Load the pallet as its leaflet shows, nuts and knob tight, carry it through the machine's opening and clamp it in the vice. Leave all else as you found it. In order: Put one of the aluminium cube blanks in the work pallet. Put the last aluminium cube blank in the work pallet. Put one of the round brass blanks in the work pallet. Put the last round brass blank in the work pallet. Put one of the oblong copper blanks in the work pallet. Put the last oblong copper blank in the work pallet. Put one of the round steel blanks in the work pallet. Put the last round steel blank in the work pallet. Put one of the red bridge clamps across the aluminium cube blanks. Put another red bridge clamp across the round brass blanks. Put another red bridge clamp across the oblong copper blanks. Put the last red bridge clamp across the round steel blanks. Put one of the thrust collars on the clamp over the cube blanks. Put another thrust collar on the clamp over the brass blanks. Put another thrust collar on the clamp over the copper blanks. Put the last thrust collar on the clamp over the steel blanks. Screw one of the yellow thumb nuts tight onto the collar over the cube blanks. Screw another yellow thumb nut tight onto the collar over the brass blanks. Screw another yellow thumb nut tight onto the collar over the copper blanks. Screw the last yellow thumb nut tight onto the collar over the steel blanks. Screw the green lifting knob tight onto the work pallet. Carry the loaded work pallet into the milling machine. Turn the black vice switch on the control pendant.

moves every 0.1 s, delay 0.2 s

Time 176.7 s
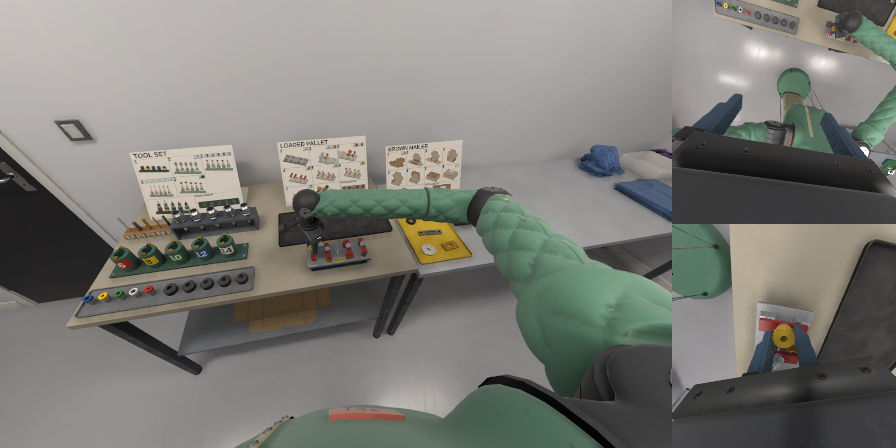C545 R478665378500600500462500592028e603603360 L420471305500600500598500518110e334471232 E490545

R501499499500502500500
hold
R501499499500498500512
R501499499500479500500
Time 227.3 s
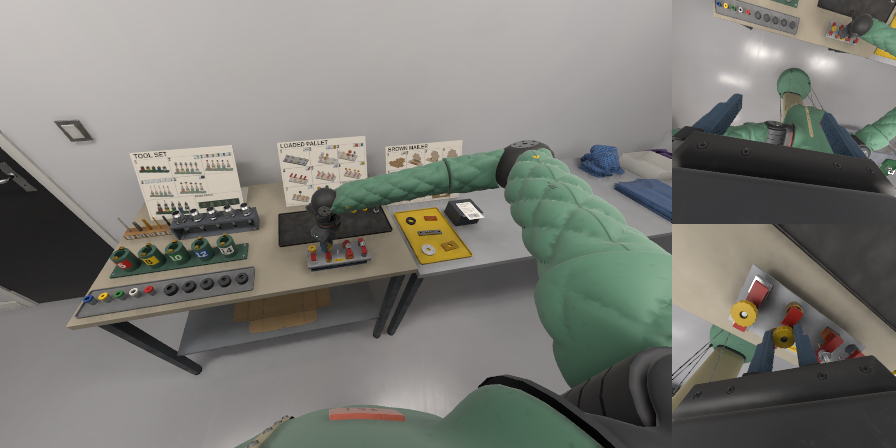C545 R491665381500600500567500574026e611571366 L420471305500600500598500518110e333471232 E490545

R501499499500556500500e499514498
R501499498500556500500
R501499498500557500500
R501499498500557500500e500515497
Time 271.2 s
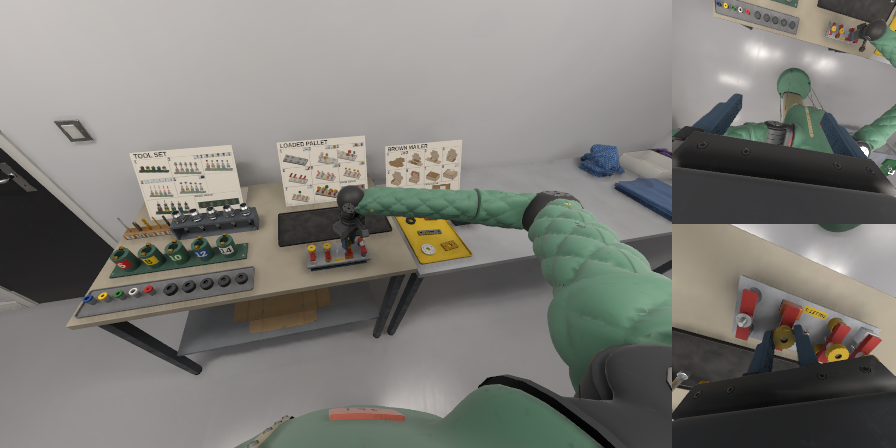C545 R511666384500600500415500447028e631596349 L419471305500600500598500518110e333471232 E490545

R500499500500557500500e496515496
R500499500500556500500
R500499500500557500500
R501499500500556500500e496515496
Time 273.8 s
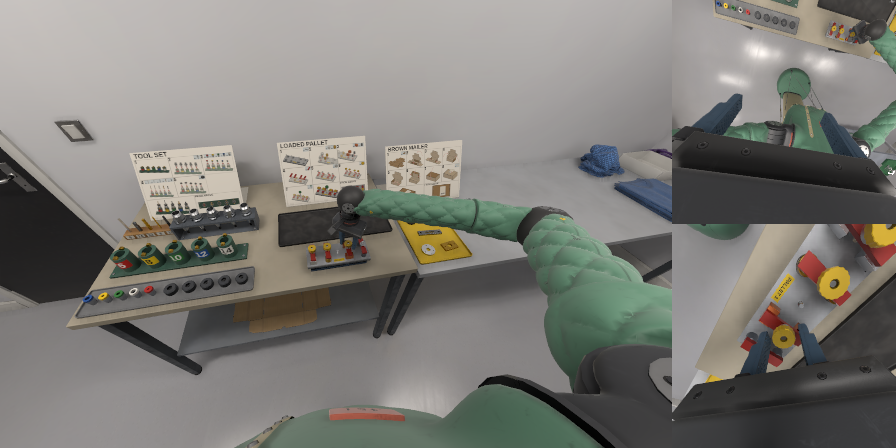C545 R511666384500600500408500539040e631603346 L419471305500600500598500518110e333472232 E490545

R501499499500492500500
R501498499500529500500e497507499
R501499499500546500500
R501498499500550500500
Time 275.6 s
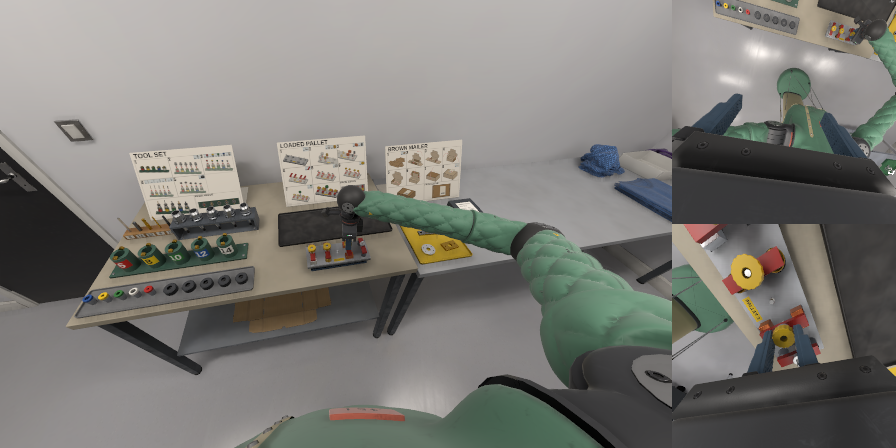C545 R511666384500600500504500600027e629613341 L419471305500600500598500518110e333471232 E490545

hold
hold
hold
R501496499500496500500e498496504
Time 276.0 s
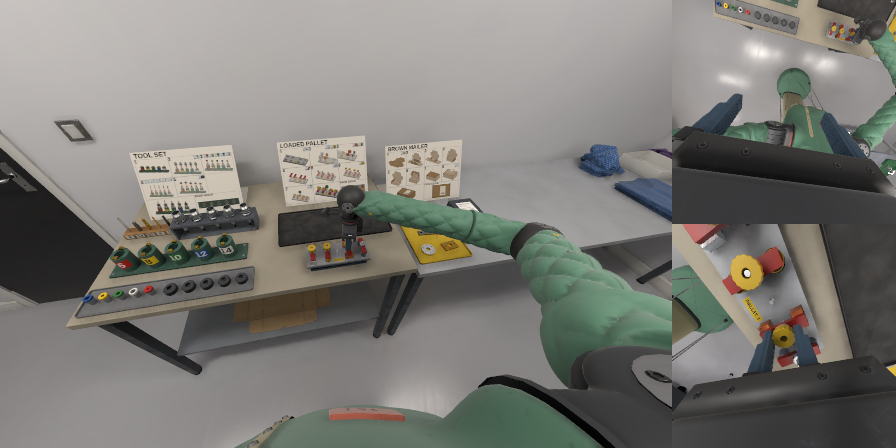C545 R511666384500600500505500600039e629614341 L419471305500600500598500518110e333471232 E490545

R501483499500479500500e499485509
R502472502500461500500
R506481516500453500500
R511498530500452500500
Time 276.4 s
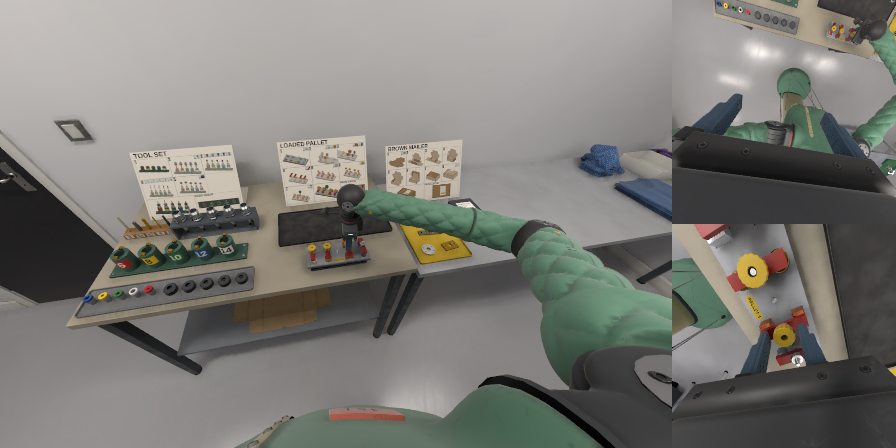C545 R511663384500600500492500600039e630611343 L419471305500600500598500518110e333471232 E490545

R514507537500452500500
R514507538500453501500
R514507538500453500500
R514506538500452500503e493486511
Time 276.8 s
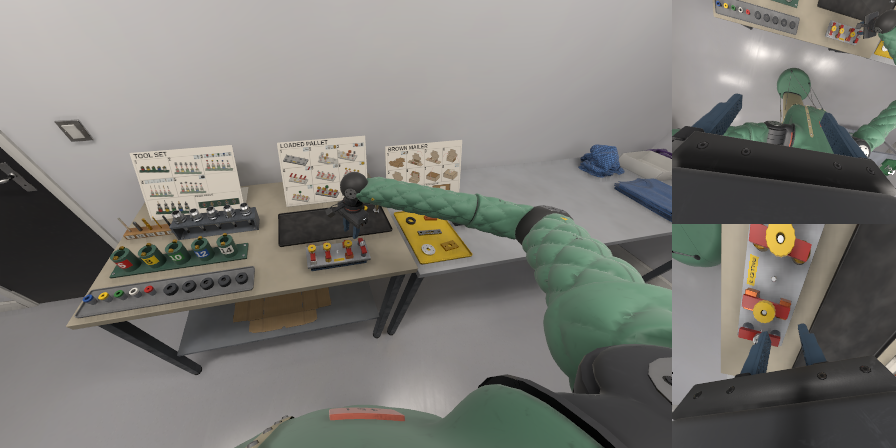C545 R515661398500600500423501564039e630601347 L419471305500600500598500518110e333471232 E490545

R513507536501453500500
R513505537501454501500
R512506536500454501500
R513506536500454500500
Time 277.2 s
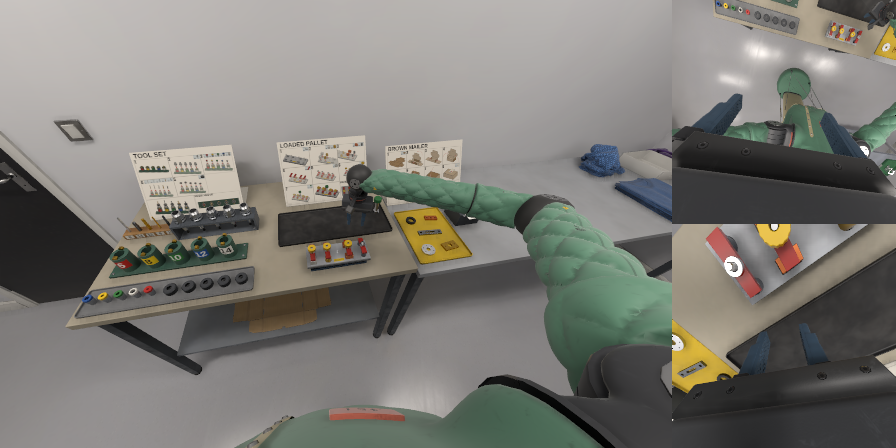C545 R520664412501600499400501508042e629597350 L420471305500600500598500518110e333471232 E490545

R512507535501455500500
R512506536501455501500
R513507535501455501500
R513506535501455500500e481488514
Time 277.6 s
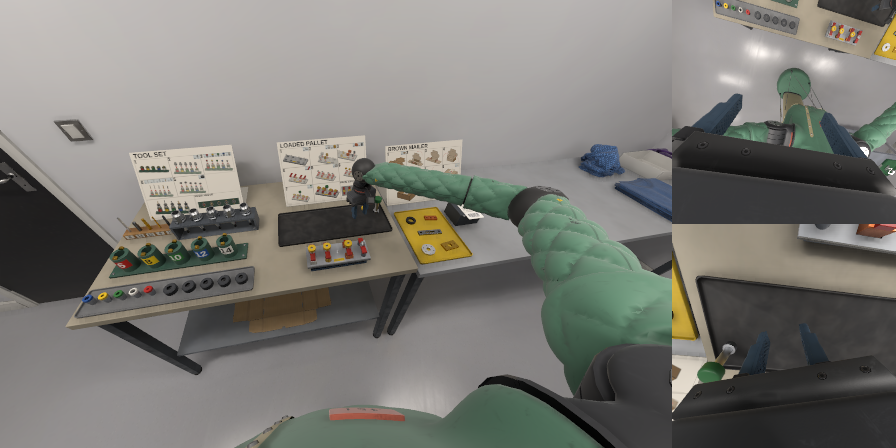C545 R525668430500600499423500436042e624593354 L420471305500600500598500518110e333471231 E490545

R512505535501455500500e479487515
R513505536500454500500
R513507535500455500500
R508503524501469500500
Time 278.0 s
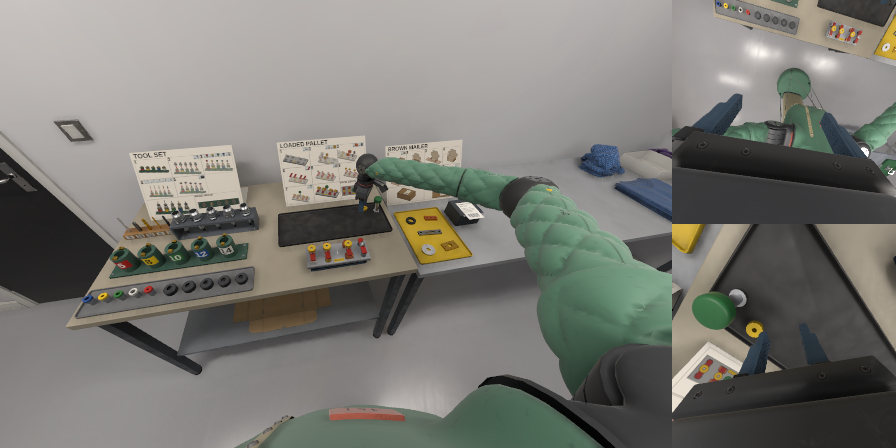C545 R531671446500600499481499402042e617588359 L420471305500600500598500518110e333472231 E490545

R505500509501486500500
R501499500
hold
hold
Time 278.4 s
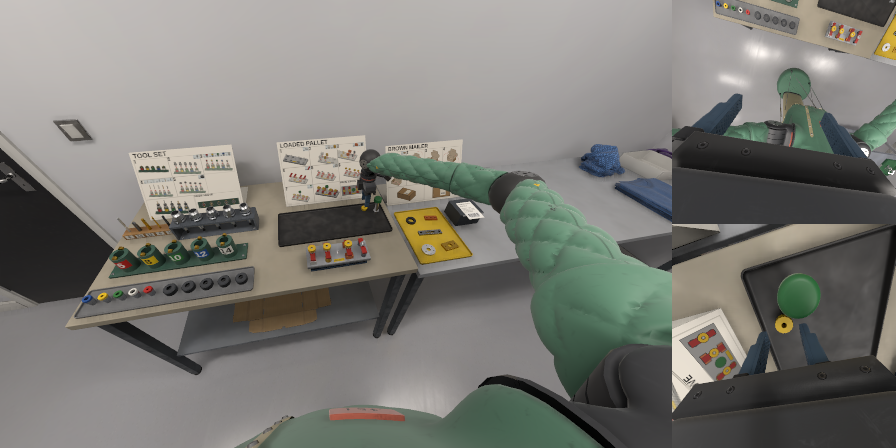C545 R534673454500600499518499402042e614588360 L420471305500600500598500518110e333471231 E490545

hold
hold
R500499499
hold
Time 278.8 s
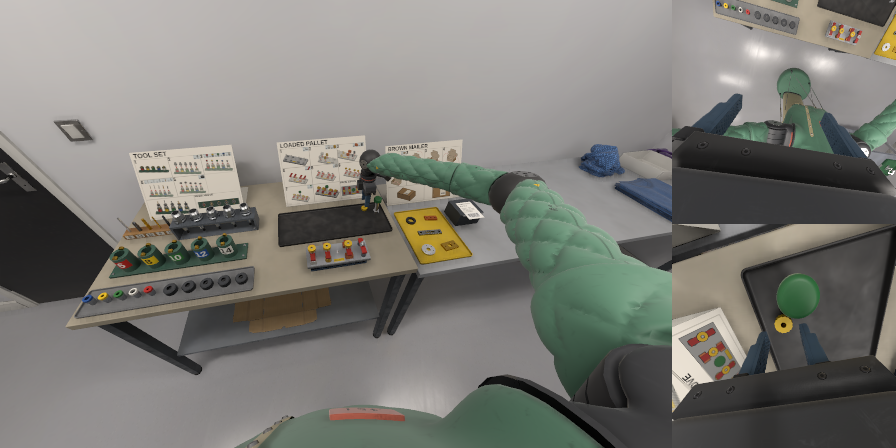C545 R533673455500600500518500402042e614588361 L420471305500600500598500518110e333471231 E490545

hold
R500509499
R500519499
R501522499
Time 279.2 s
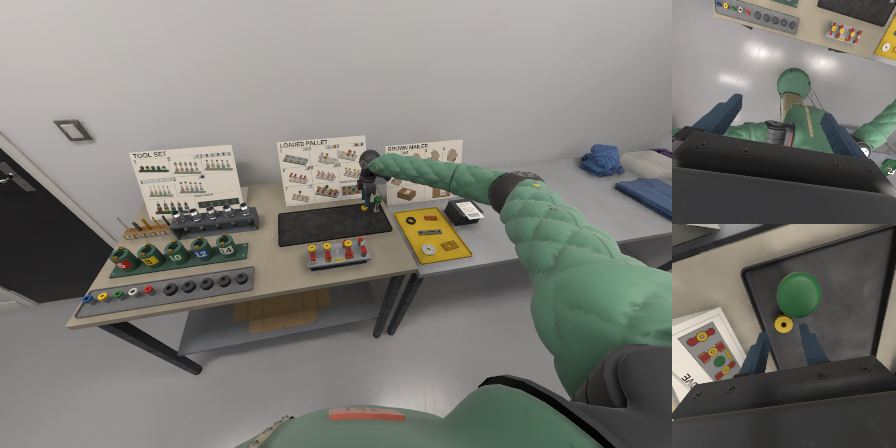C545 R533674455500600500518500402042e613589361 L420471305500600500598500518110e333471231 E490545

R501516500
R501508499
R501502498
hold
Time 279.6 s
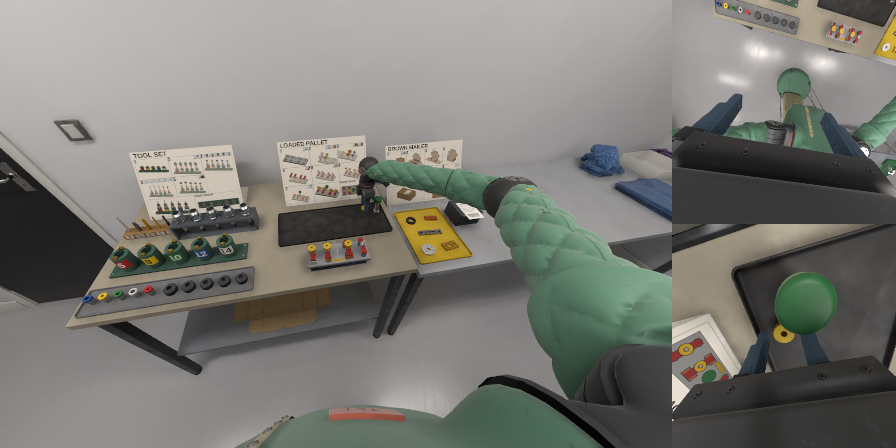C545 R533682455500600500518500402042e612592360 L420471305500600500598500518110e333471231 E490545

R500498499500500500460
R501498499500500500460
R500499499500500500460
hold
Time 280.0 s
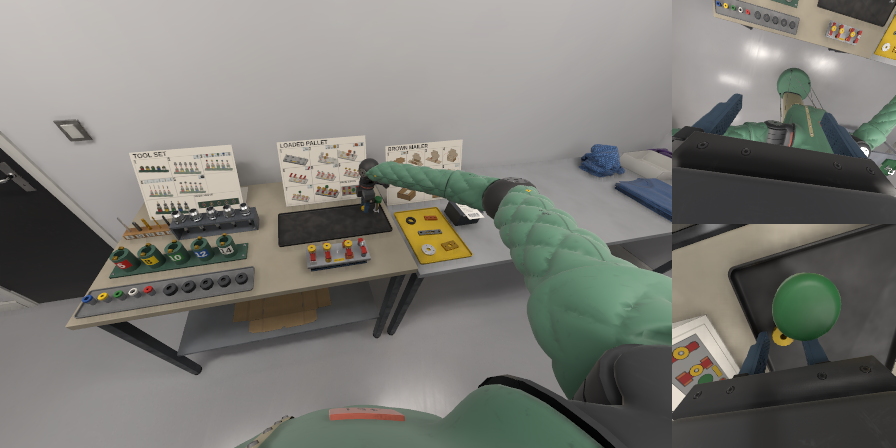C545 R533683455500600500518500402042e611592360 L420471305500600500598500518110e333471231 E490545

R501499499500500500490
R501499499500500500490
R501499499500500500490
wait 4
R501489499500489500500
R500480495500479500500
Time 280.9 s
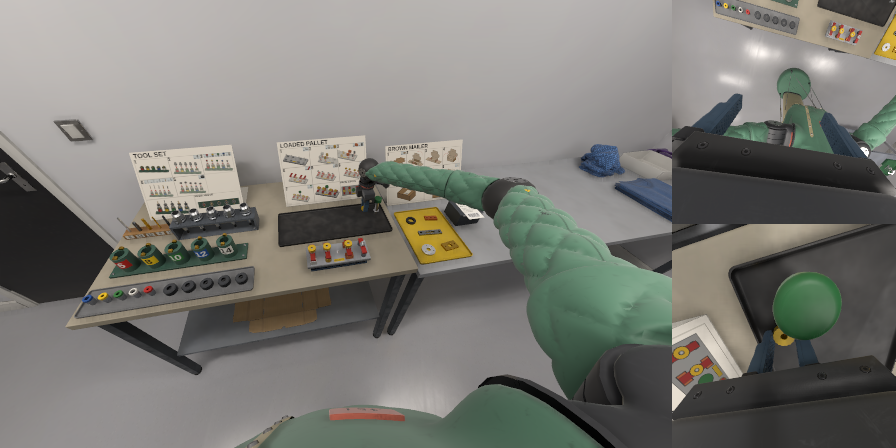C545 R533683455500600500518500402028e611592360 L420471305500600500598500518110e333471231 E490545

R498478477500475501500
R495482457500474501500
R494482449500474500500
R493482447500474500500
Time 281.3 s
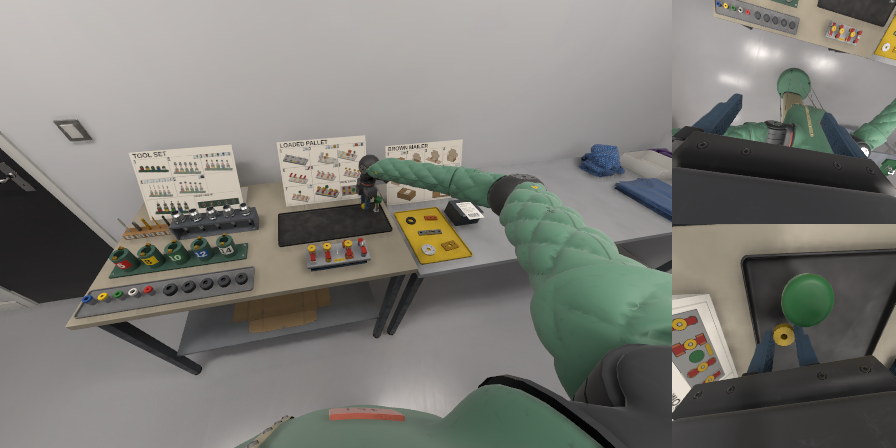C545 R533677450500600500542500409028e616589359 L420471305500600500598500518110e333471231 E490545

R493483447499475500500
R493484447499475500500
R493484447499474500500
R493484446499473500500e514491493
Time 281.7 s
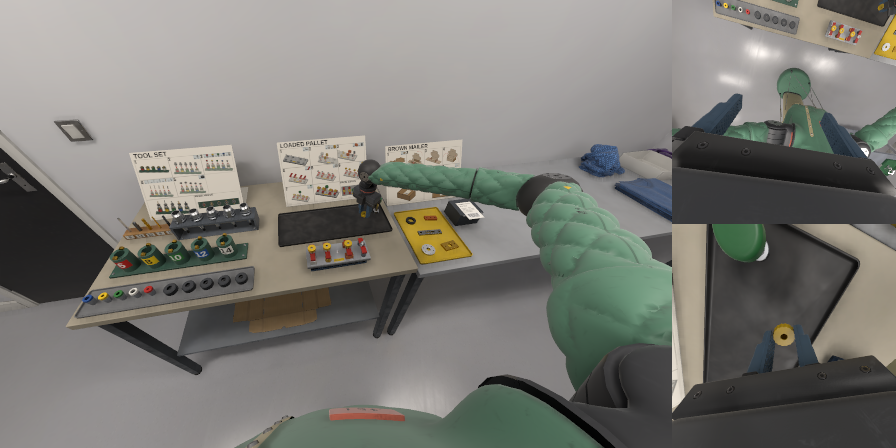C545 R530669429500600501574501432028e628585354 L420471305500600500598500518110e333471231 E490545

R493484446499474500500e512490494
R493483447499475500500
R493483446499474500500
R494486450500474500500
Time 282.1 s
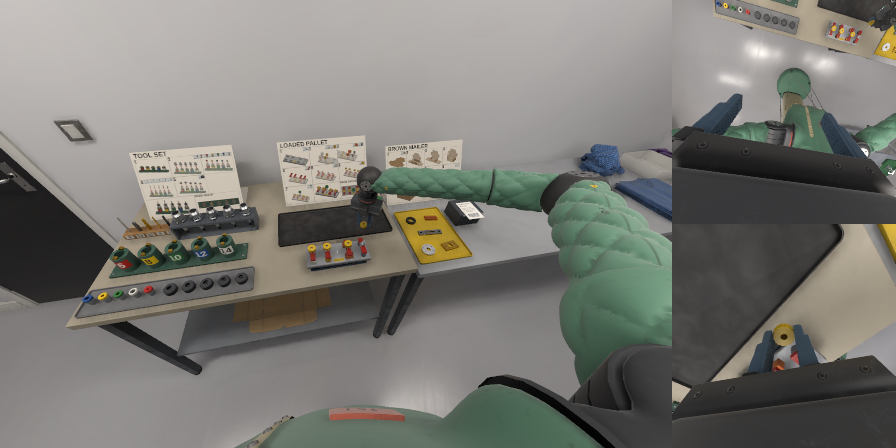C545 R527663406500600501594500466028e637580349 L420471305500600500598500518110e333471231 E490545

R495496468500474500500
R498506488499476499500
R500507499499485500500
R500502500
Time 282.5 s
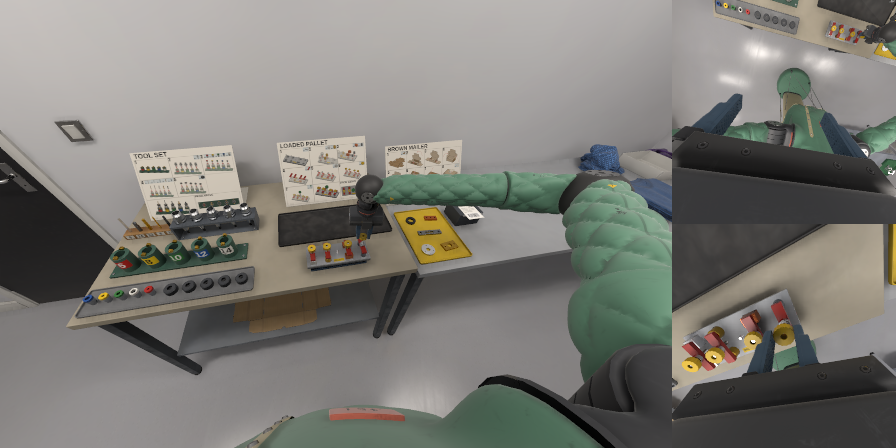C545 R524659387500600501600500509028e641579347 L419471305500600500598500518110e333472232 E490545

R501499499500499500500
hold
hold
R500500499
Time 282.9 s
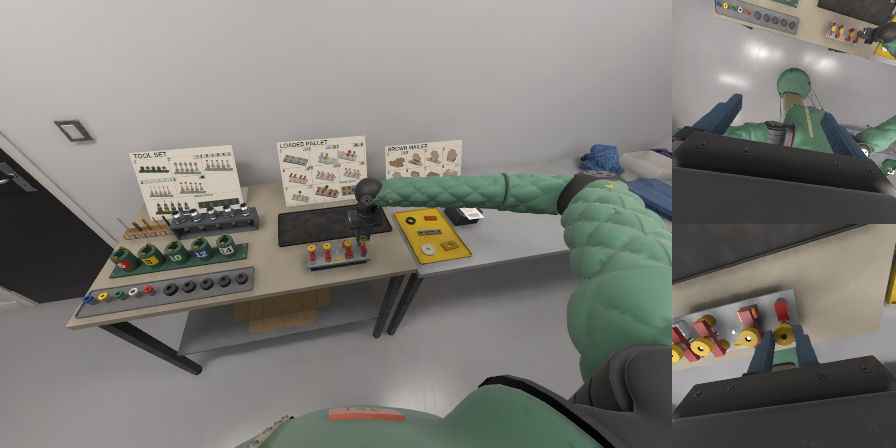C545 R524661387500600500598500518028e641579347 L419471305500600500598500518110e333471232 E490545

R500501499500502500500
R500502499500508500500
R501502500500515500500
R501502499500519500500
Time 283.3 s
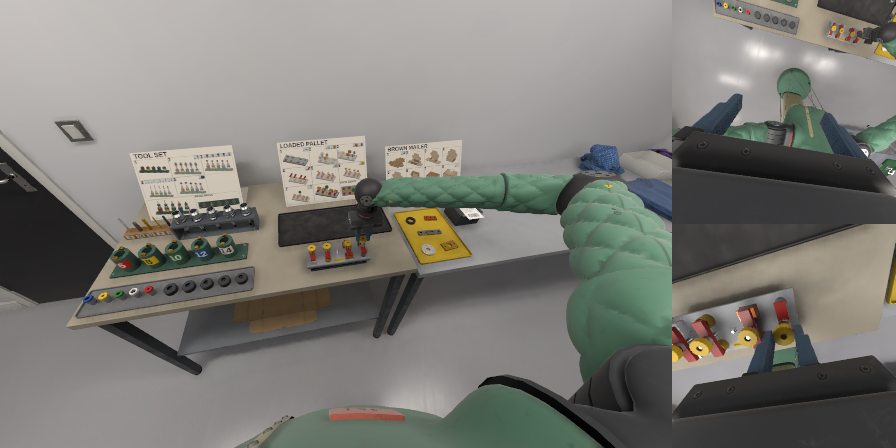C545 R524661387500600500599500517028e641579347 L419471305500600500598500518110e333472232 E490545

R501501499501519500500
R500501499501519500500e497503502
R500500499500519500500
R500501499500519500500
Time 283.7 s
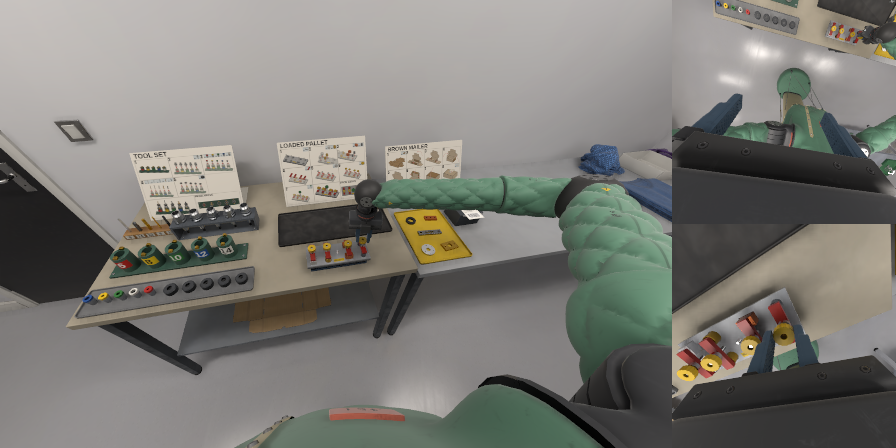C545 R524662387500600500599500488028e641581346 L419471305500600500598500518110e333472232 E490545

R500503499500518500500
R500502499500511501500
hold
hold
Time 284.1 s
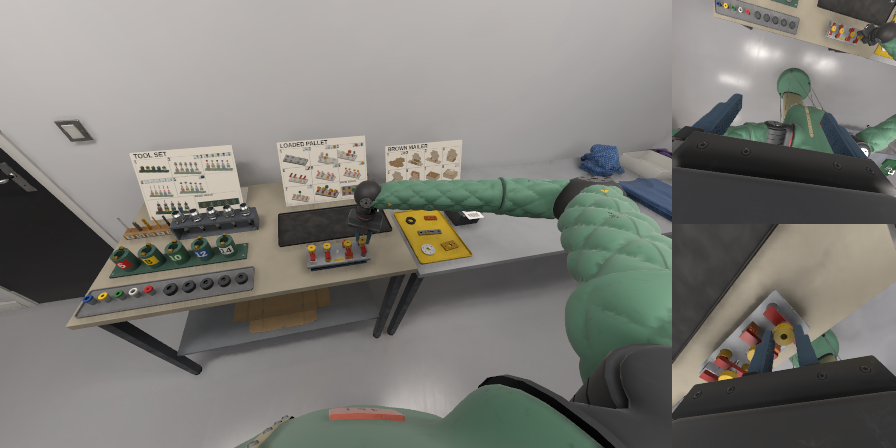C545 R524663387501600500593499464028e641582346 L419471305500600500598500518110e333471232 E490545

hold
R500500499500522500500
R500500499500543501500
R500500499501551501500e497510499
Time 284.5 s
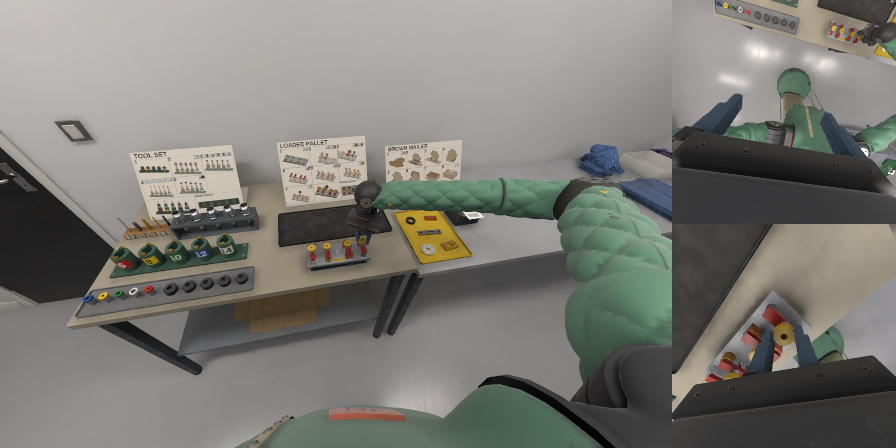C545 R524663387501600500590499457028e641583346 L419471305500600500598500518110e333471232 E490545

R500500499501552500500
R500500499501552501500
R500500499501553501500
R500500499501553500500e497510499
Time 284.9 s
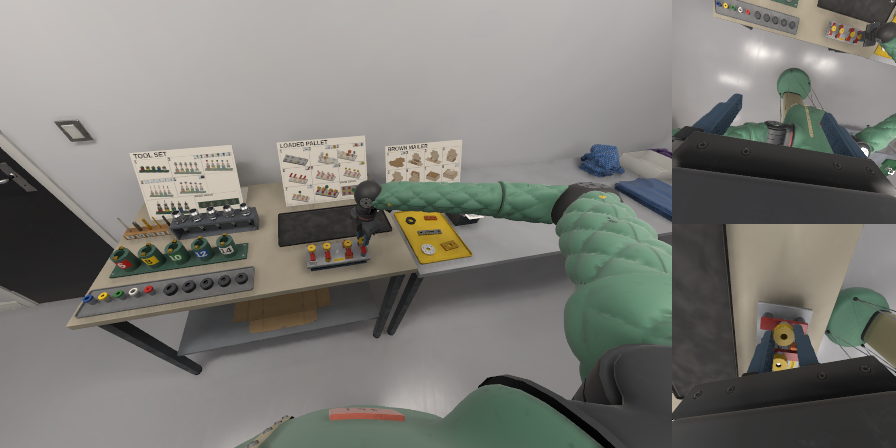C545 R524663387501600500536500407028e641587345 L419471305500600500598500518110e333471232 E490545

R500500499501553500500
R500500499501553500500
R500500499501553500500
R500500499501551500500
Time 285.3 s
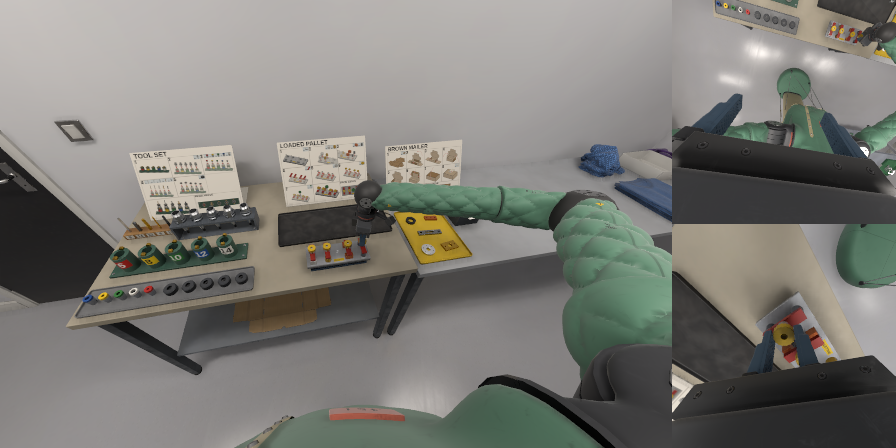C545 R524663387500600500468500405028e641590344 L419471305500600500598500518110e333471232 E490545

R500500499501552500500e496512498
R500500499501553500500
R500500499501552500500
R500500499501552500500
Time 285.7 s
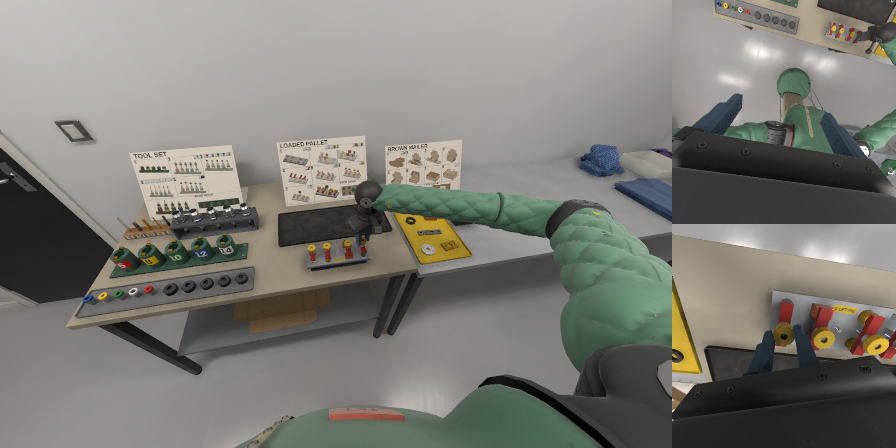C545 R524663387500600500406500465028e641596341 L419471305500600500598500518110e333472232 E490545

R500500499500552500500e495512499
R500500499500551500500
R500500499500552500500
R500500499500552500500
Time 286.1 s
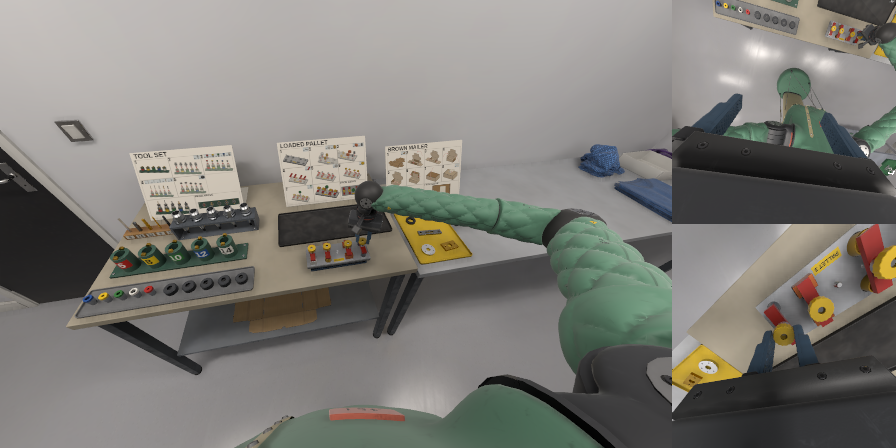C545 R524663387500600500409500541028e641601339 L419471305500600500598500518110e333471232 E490545

R500500499500553500500
R500501499500553500500e494514497
R500500499500549500500
R500500499500532500500
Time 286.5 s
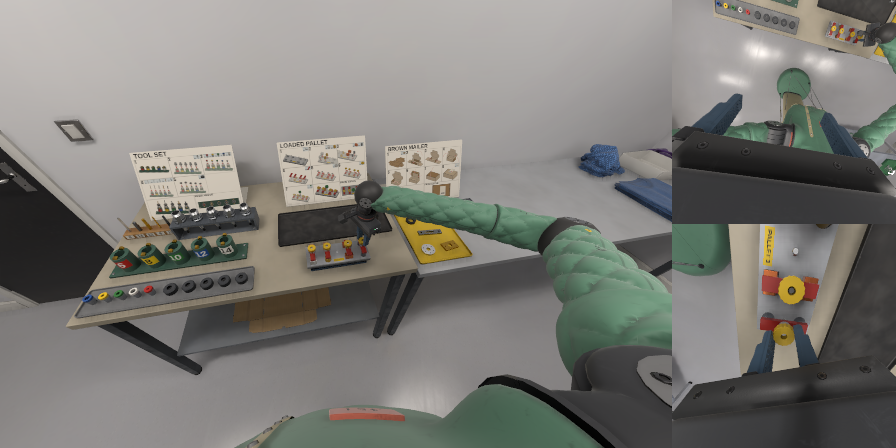C545 R524663387500600500464500593028e640607337 L419471305500600500598500518110e333471232 E490545

hold
hold
hold
R500500499500477500512
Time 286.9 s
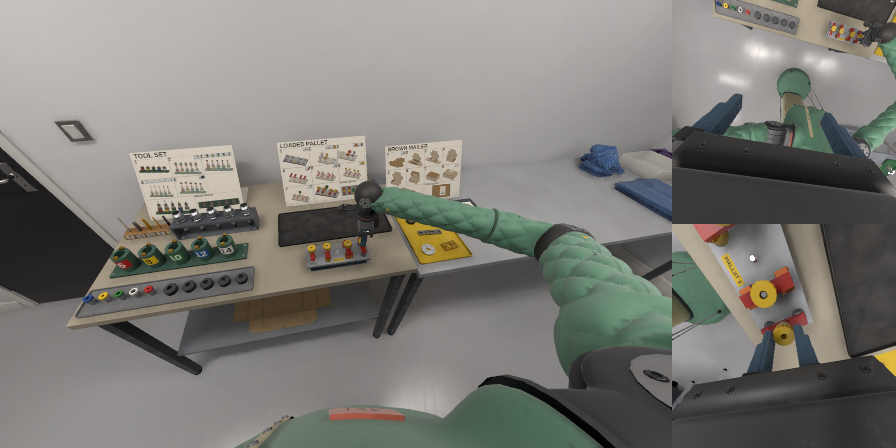C545 R524663387500600500501500600028e640609336 L419471305500600500598500518110e333471232 E490545

R500500499500454500500
R500501499500446500500e500486508
R500500499500444500500
R501498499500446500500
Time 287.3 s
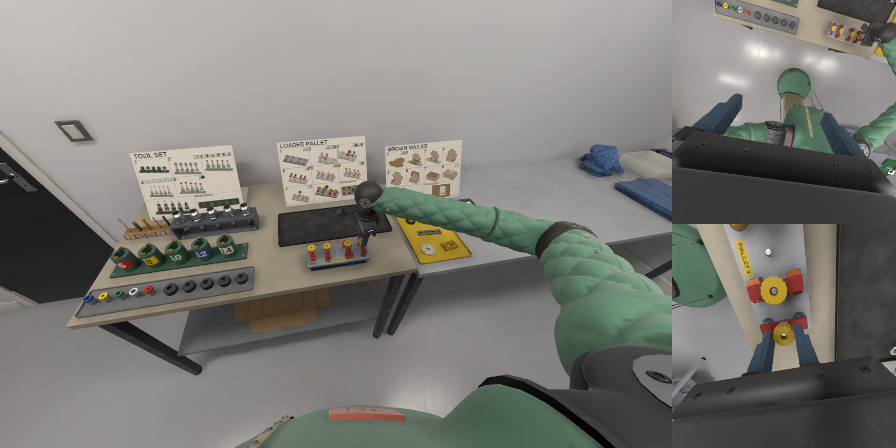C545 R524664387500600500459500591040e640605338 L419471305500600500598500518110e333472232 E490545

R501498498500446500500
R501498499500445500500
R500498499500445500500e498487508
R500498499500446500500
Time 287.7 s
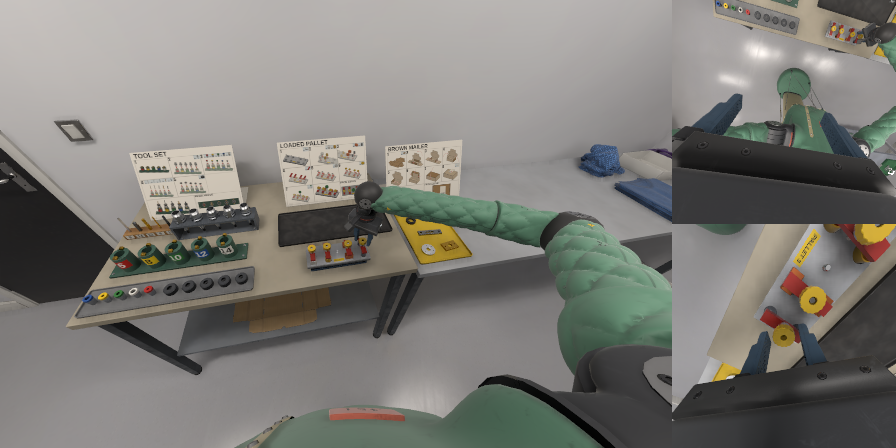C545 R524664387500600500409500543040e641601339 L419471305500600500598500518110e333471232 E490545

R500499499500446500500
R500499499500447500500
R501498499500446500500
R501498499500446500500e497488507
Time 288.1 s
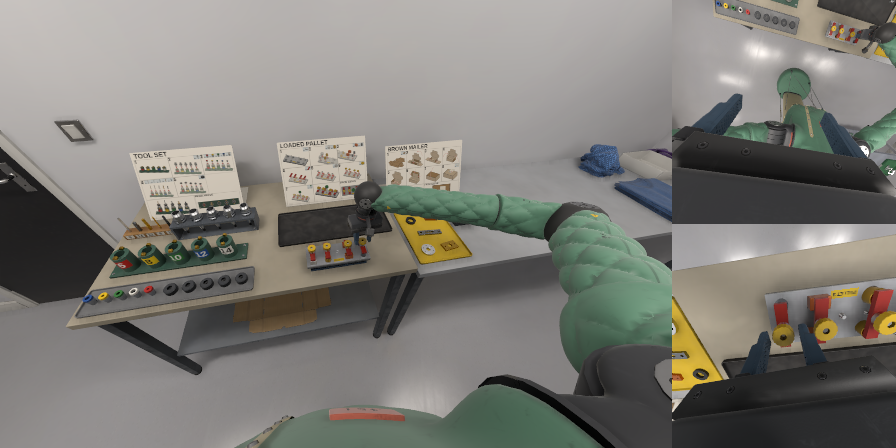C545 R524664387500600500408500462040e641596341 L419471305500600500598500518110e333471232 E490545

R500499499500445500500
R500498499500445500500
R501499499500446500500
R501498500500445500500
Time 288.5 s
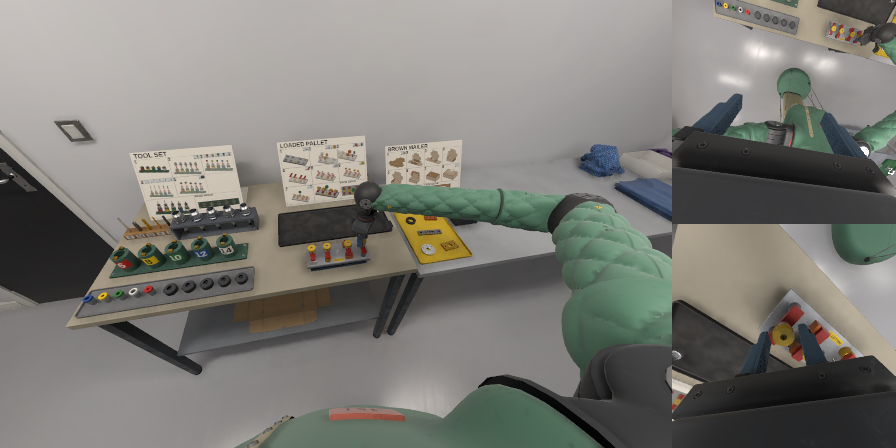C545 R524664387500600500465501407040e641591343 L419471305500600500598500518110e333471232 E490545

R501499499499446500500e496489507
R500498499499445500500
R500499499500446500500
R500499499500446500500
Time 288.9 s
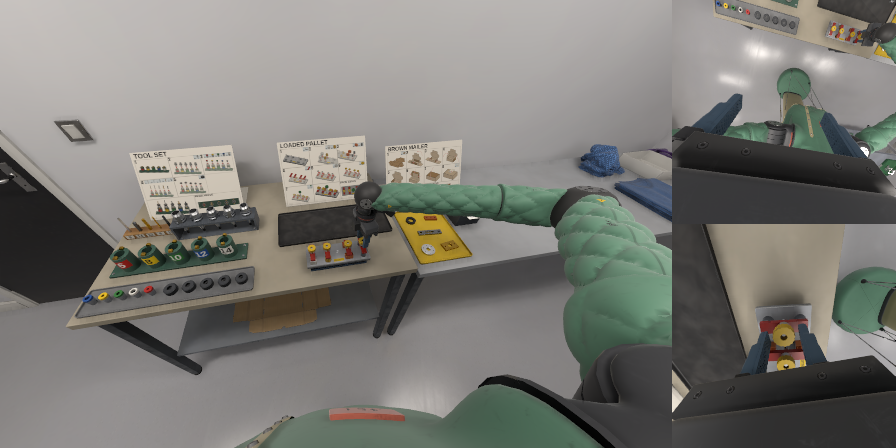C545 R524664387500600500552500415040e641585345 L419471305500600500598500518110e333471232 E490545

R501498499500445500500e496490506
R501498499500446500500
R500499499500446500500
R500499499500445500500
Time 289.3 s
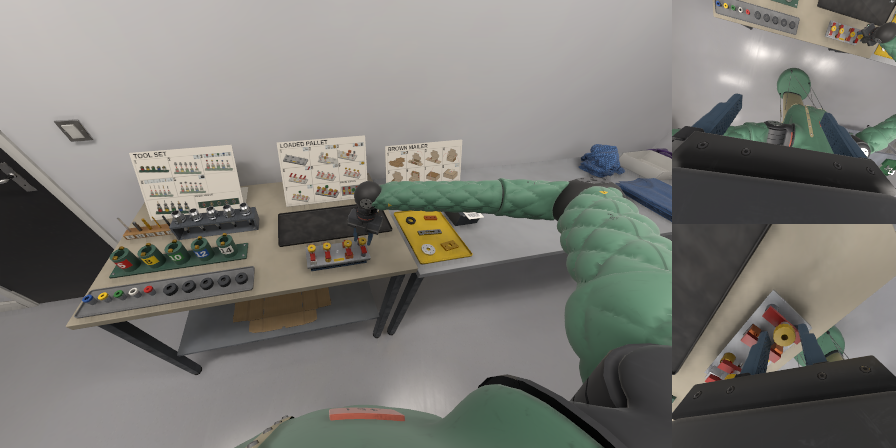C545 R524664387500600500598500479040e641581347 L419471305500600500598500518110e333471232 E490545

R500498499500445500500
R501499499500446500500e495490506
R501498499500454500460
R501499499500492500500
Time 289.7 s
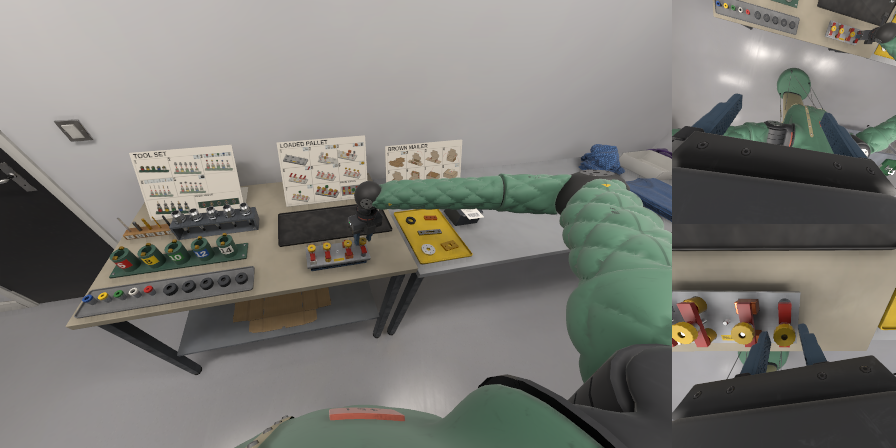C545 R524664387500600500581500558040e640577348 L419471305500600500598500518110e333471232 E490545

R500499499500532500500
R500499499500551500500
R500499499500555500500
R501499499500556500500e497509500
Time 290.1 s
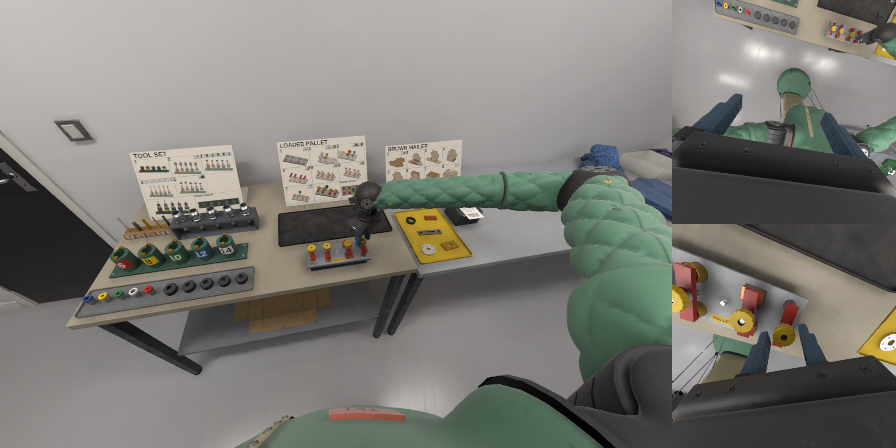C545 R524664387500600500584500554039e640578348 L419471305500600500598500518110e333471232 E490545

R500499499500555500500
R500499499500555500500
R500499499501556500500
R500499499501556500500
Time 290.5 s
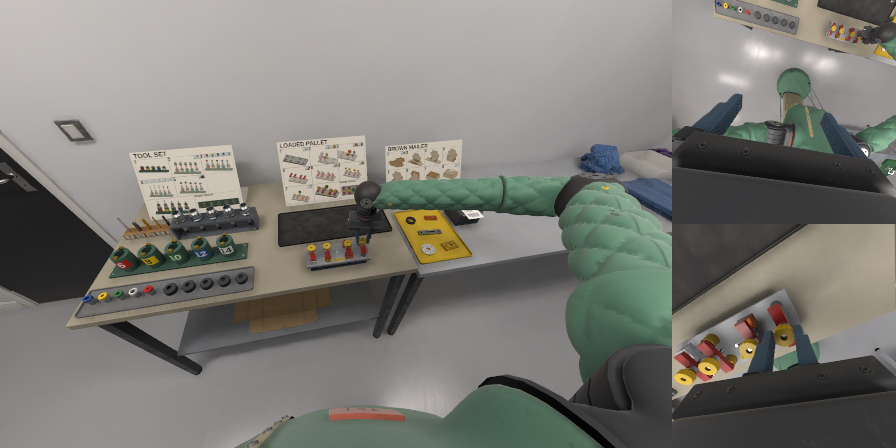C545 R524664387500600500599500484027e641581347 L419471305500600500598500518110e333471232 E490545

R500499499500555500500e497510499
R500499499500555501500
R500499499501555500500
R500499499500555500500
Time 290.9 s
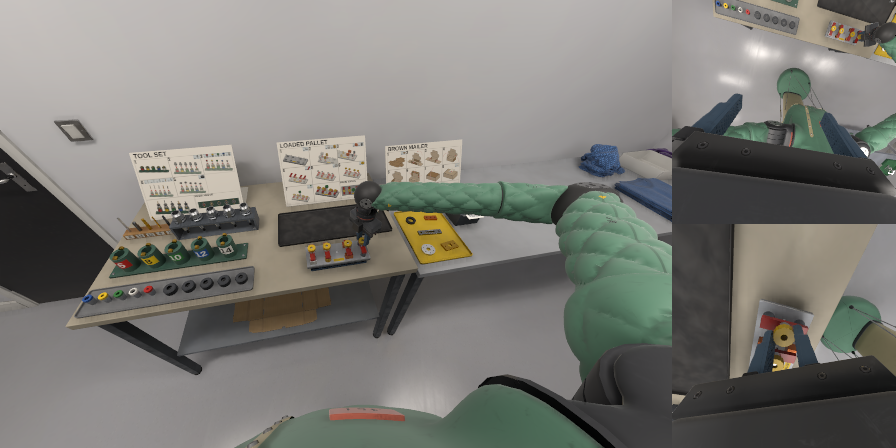C545 R524664387501600500554500416027e641586345 L419471305500600500598500518110e333471232 E490545

R500499499500554501500e497510499
R500499499501556500500
R500499499501557500500
R500499499501556500500
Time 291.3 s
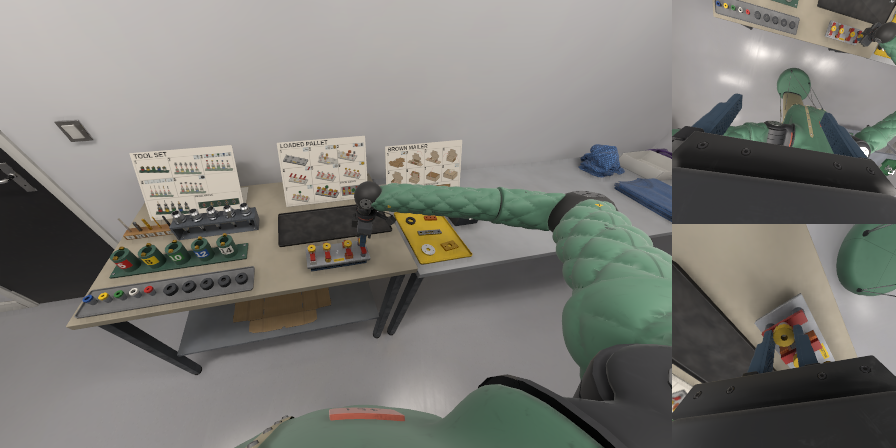C545 R524664387500600500466500406027e641591343 L419471305500600500598500518110e333471232 E490545

R500499499501555500500
R500499499501554500500e496512498
R500499499501554500500
R500499499500555500500
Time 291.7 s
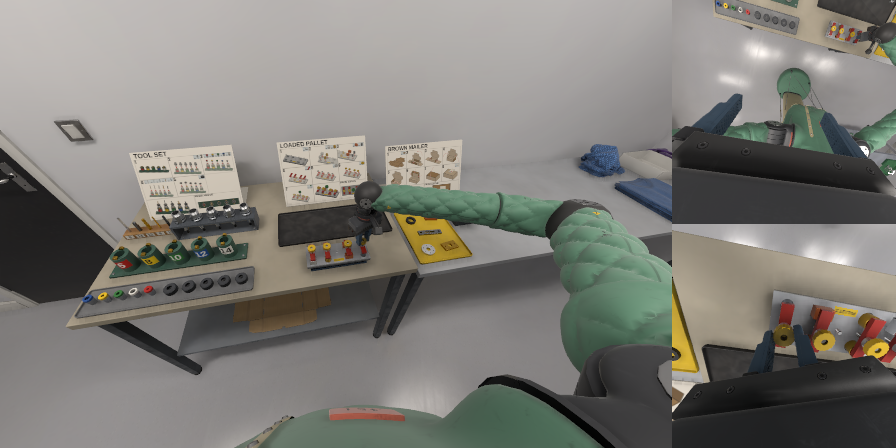C545 R524664387500600500407500463027e641596341 L419471305500600500598500518110e333471232 E490545

R500499499500557500500e496513498
R500499499500555500500
R500499499500555500500
R500499499501555500500
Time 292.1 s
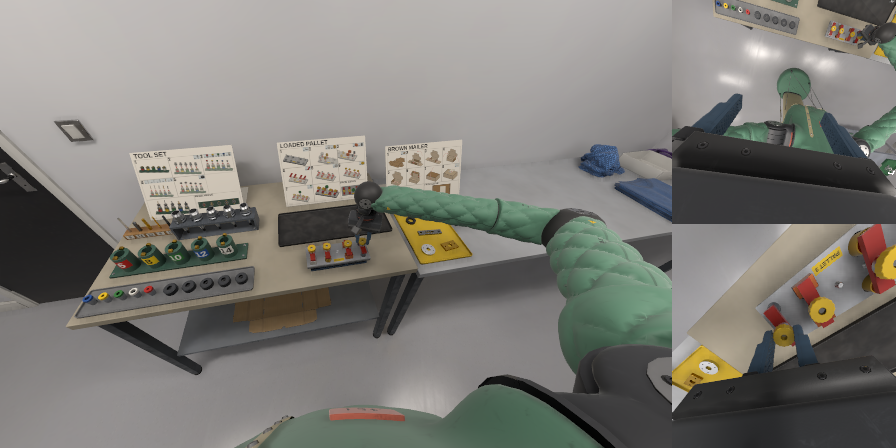C545 R524664387500600500410500544027e641601339 L419471305500600500598500518110e333471232 E490545

R500499499501556500500
R500499499500556501500e495513496
R500499499500551501500
R501499499501532500500
